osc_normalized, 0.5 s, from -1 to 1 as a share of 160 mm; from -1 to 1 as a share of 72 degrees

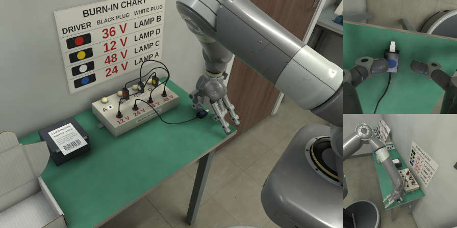R 496 -210 17, -3 1 -100, -100 8 3, 34, tips 0 -30 158, 30 125 157, 0 28 160, -30 124 158. Base. Camera 137 560 754, 42 -61 -67, -78 -62 8

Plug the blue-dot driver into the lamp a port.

[0.056, 0.001, -0.079, 0.004, -0.002, -0.038, 0.58, 0.000, 0.020, -0.003, 0.000, 0.000, 0.000, 0.000, -0.027, -0.001, 0.000, 0.000, 0.000, 0.000, 0.000, 0.000]
